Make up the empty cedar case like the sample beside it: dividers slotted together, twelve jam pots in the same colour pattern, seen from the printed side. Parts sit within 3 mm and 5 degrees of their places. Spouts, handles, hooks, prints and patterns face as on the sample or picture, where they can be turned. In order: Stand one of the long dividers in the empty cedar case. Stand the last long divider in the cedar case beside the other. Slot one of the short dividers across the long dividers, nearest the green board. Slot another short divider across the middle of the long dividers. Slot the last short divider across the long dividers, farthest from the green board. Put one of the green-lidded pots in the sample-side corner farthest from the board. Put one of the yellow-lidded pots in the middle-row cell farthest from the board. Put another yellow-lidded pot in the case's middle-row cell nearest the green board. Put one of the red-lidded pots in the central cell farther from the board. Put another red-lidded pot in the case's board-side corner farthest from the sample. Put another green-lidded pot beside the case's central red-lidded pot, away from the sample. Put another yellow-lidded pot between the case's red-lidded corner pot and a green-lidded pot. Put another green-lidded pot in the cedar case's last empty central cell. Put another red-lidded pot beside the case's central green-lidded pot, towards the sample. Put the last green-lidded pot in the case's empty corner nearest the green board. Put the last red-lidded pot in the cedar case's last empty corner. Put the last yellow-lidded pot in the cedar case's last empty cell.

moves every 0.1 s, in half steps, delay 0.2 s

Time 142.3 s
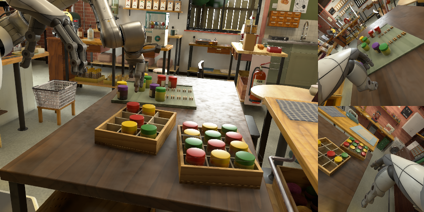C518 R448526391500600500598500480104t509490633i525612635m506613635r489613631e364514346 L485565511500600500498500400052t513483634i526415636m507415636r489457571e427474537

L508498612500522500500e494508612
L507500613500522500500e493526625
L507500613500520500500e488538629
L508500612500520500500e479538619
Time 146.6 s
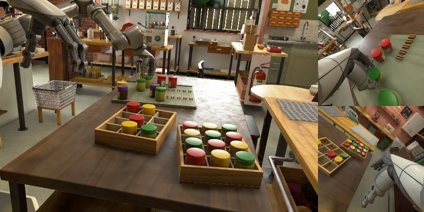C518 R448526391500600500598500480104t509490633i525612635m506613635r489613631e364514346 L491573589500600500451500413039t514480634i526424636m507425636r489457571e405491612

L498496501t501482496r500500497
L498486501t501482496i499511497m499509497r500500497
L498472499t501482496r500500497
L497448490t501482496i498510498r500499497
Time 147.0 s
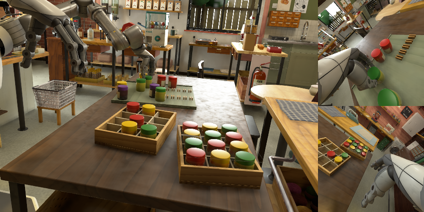C518 R448526391500600500598500480104t509490633i525612635m506613635r489613631e364514346 L491573589500600500450500413036t514477634i526424636m507425635r489457568e405491612

L494428481t501482496r500499497
L494414458t501482496r500499497e500466479
L489418436500502500500t501482496m500508498r500499497e509462468
L488436410500504500500t501482496e520464456
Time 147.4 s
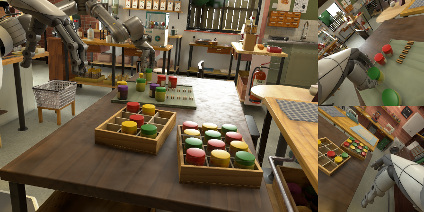C518 R448526391500600500598500480104t509490633i525612635m506613635r489613631e364514346 L490561587500600500451500413036t514477634i526423636m506426635r489456564e404488612

L486458396500506500500t501482496r500499498e530470447
L484478390501506502500t501482496r500498499e537474441
L483492388501508502500t501482496e540480438
L483496388500508500500t501482496e539482434
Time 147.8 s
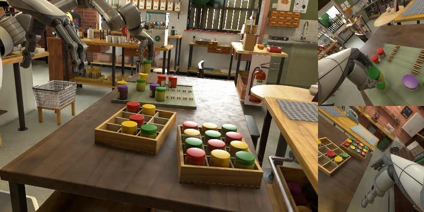C518 R448526391500600500598500480104t509490633i525612635m506613635r489613631e364514346 L488549567501600500448500415036t514477634i525423636m506426636r489455561e406481605

L483498388498510501500t501482496e538484430
L483496388498510501500t501482496e535486427
L484498390500512500500t501482496e534488425
L484498390500512500500t501482496e533492421
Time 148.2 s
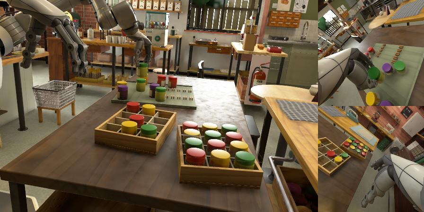C518 R448526391500600500598500480104t509490633i525612635m506613635r489613631e364514346 L486549543500600500442500418036t514477634i525423636m506426636r489453560e414476591

L484498390498512501500t500482496e530494420
L483498388498512501500t500482496e527496417
L484496390498512501500t500482496e524496413
L484496390500512500500t500482496
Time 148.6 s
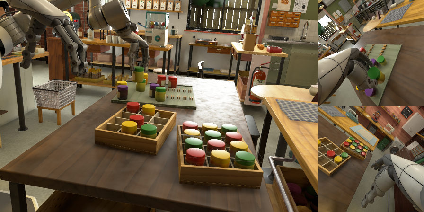C518 R448526391500600500598500480104t509490633i525612635m506613635r489613631e364514346 L483549519500600501435500424036t514477634i525423636m506426636r489453560e421474575

L484496390500510500500t500482496
L482498391498510501500t500482496
L482498391498510499500t500482496e511508409
L484500392498510499500t500482496e507510404
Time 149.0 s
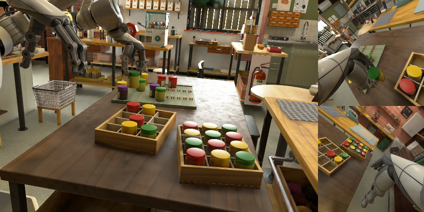C518 R448526391500600500598500480104t509490633i525612635m506613635r489613631e364514346 L480549494500600501430500429036t514477634i525424636m506426636r489453560e425473557

L484500390498508499500t500482496e504516403
L484508392500508500500t500482496e501524399
L484518396500506500500t500482496e499532400
L485526406498504499500t500482496e498536411
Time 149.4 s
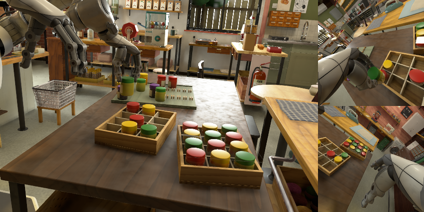C518 R448526391500600500598500480104t509490633i525612635m506613635r489613631e364514346 L477549470500600500425500434036t514477634i525424636m506426636r489453560e427475537

L488528424498504499500t499482496e497536426
L491520450t499482496
L494510473t499482496
L497502489t499482496
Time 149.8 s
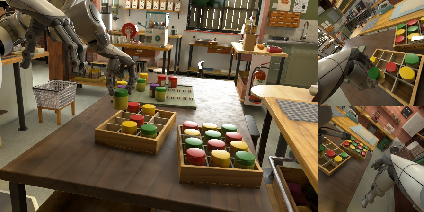C518 R448526391500600500598500480104t509490633i525612635m506613635r489613631e364514346 L475555451499600501423500436036t514477634i525424636m506426636r489453560e426481518

Lt499482496
L499498502t499482496
Lt499482496
Lt499482496
Lt499482496
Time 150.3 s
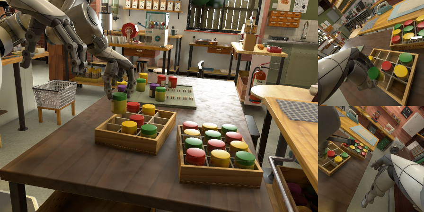C518 R448526391500600500598500480104t509490633i525612635m506613635r489613631e364514346 L475557448500600500423500436036t514477634i525424636m506426636r489453560e426483514

L499496504t499482496
L500496506t499482496
Lt499482496
Lt499482496
Lt498482496
Lt498482496
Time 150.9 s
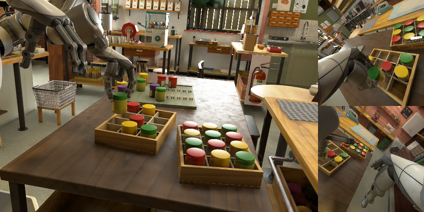C518 R448526391500600500598500480104t509490633i525612635m506613635r489613631e364514346 L475556448500600500423500436036t514477634i525424636m506426636r489453560e426483515

L497500503t498482496
L497506503500502500500t498482496
L499516504t498482496
L499530504t498482496
L499540502t498482496
L498542501t498482496i499510498
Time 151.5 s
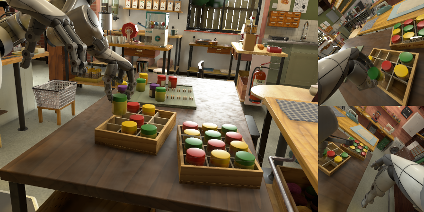C518 R448526391500600500598500480104t509490633i525612635m506613635r489613631e364514346 L475558449500600500422500437036t514477634i525424636m506426636r489453560e427484515

L499538502t498482496
L497538503t498482496e505522490
L497530503t498482496
L499520502t498482496
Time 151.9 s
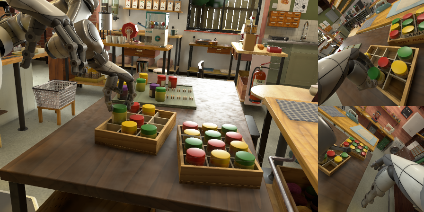C518 R448526391500600500598500480104t509490633i525612635m506613635r489613631e364514346 L475567449500600500422500437036t514477634i526424636m506426636r489453560e429489514

L499510502t498482496
Lt497482496
Lt497482496
Lt497482496
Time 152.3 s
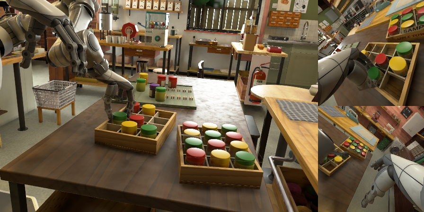C518 R448526391500600500598500480104t509490633i525612635m506613635r489613631e364514346 L475573449500600500422500437036t514477634i526424636m506426636r489453560e429491513

Lt497482496
Lt498490498i500506499m500504499
Lt500499500i500501500m500501500
Lt500501500i500499500m500499500
hold
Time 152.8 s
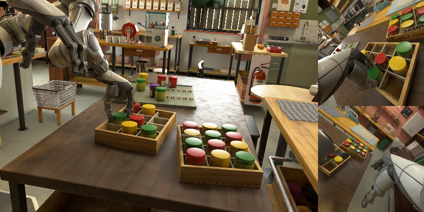C518 R448526391500600500598500480104t509490633i525612635m506613635r489613631e364514346 L475573448500600500422500437037t514478634i526424636m506426636r489453560e429491513

Lt500500499i500499500m500499500
Li500499500m500499500
Lt499504500i500496500m500496500
Lt499507501i500493500m500491500r500502505
Lt499505501r500503507
Lt500501500r500503507
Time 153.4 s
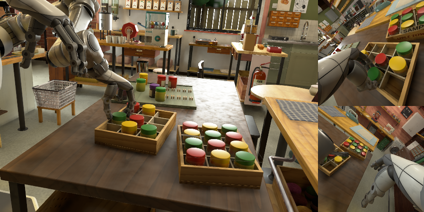C518 R448526391500600500598500480104t509490633i525612635m506613635r489613631e364514346 L475573448500600500422500437045t513482634i526420636m506422636r489453561e429491513

Lt500498500r500501506
hold
L499494502
L499482502r500500501
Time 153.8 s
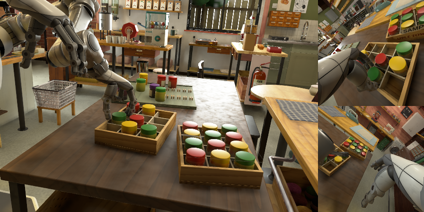C518 R448526391500600500598500480104t509490633i525612635m506613635r489613631e364514346 L475573449500600500422500437053t513484634i526415636m506415636r489457569e429491513

L498470507500502500500
L500462515500506500500
L500466529500514500500
L503480551500522500500
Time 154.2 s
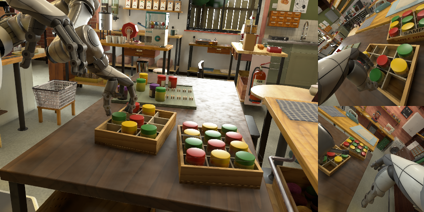C518 R448526391500600500598500480104t509490633i525612635m506613635r489613631e364514346 L475569449500600501422500438052t513483634i526415636m506415636r489456571e429489514

L506492575500530500500e514476590
L508498596498536501500e513476615
L508498610498538501500e508484631
L506500617500538500500e502494639
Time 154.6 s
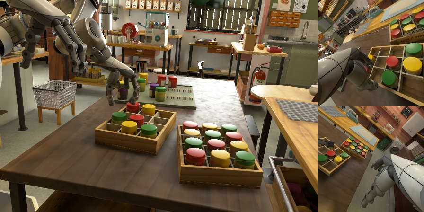C518 R448526391500600500598500480104t509490633i525612635m506613635r489613631e364514346 L476565461500600501412500453052t513483634i526415636m506415636r489456571e430484528

L506498617500538500500e494502642
L507498615501538502500e483506641
L510498616501540502500e473512640
L510500616500538500500e463516636
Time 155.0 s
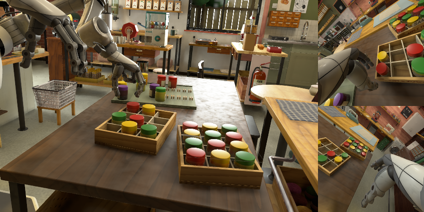C518 R448526391500600500598500480104t509490633i525612635m506613635r489613631e364514346 L477565485501600500402501480052t513483634i526415636m506415636r489456571e430481558

L508500617498538501500e453520631
L508498617498538501500e445522623
L508498617500538500500e438522613
L510498616500538500500e434520599
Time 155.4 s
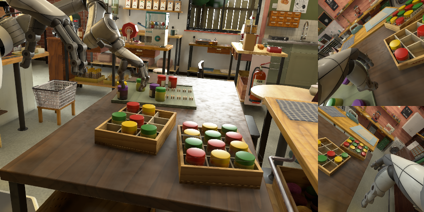C518 R448526391500600500598500480104t509490633i525612635m506613635r489613631e364514346 L479565510500600500400500509052t513483634i526415636m506415636r489456571e421483587

L509500614500538500500e431516585
L509498614500538500500
L508498617500538500500
L508498617501540502500
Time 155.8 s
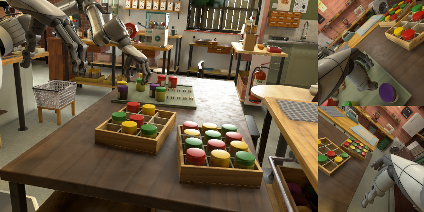C518 R448526391500600500598500480104t509490633i525612635m506613635r489613631e364514346 L481565535500600500407500537052t513483634i526415636m506415636r489456571e406487610

L509498614502540501500
L509498614502538499500
L509498614502538499500
L507498613502540501500
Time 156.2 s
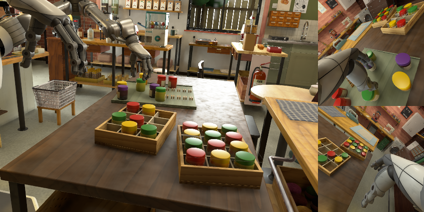C518 R448526391500600500598500480104t509490633i525612635m506613635r489613631e364514346 L483565559500600500421500562052t513483634i526415636m506415636r489456571e393490621

L506498611502540501500e507514502
L508498610501540502500e517512495
L508498604501540502500e530516489
L506500590502540501500e541520484
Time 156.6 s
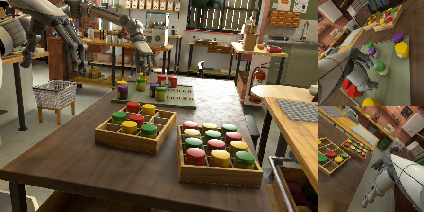C518 R448526391500600500598500480104t509490633i525612635m506613635r489613631e364514346 L484565584500600500442500581052t513483634i526415636m506415636r489456571e389494625

L502500570502534501500e540516480
L501498546502524501500e534512481
L499498523502514501500e525506486
L498498507
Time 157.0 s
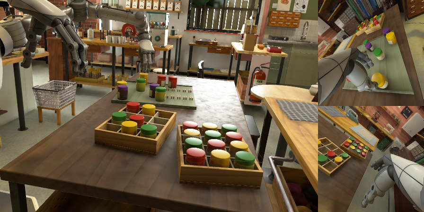C518 R448526391500600500598500480104t509490633i525612635m506613635r489613631e364514346 L486565602501600499464501593052t513483634i526415636m506415636r489456571e394498623

hold
hold
L498498499500500500500
hold
L497504497
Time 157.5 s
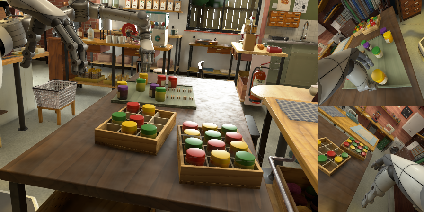C518 R448526391500600500598500480104t509490633i525612635m506613635r489613631e364514346 L486565604500600500468500595052t513483634i526415636m506415636r489456571e396498622

L497512497
L497522497
L499528496
L499526496
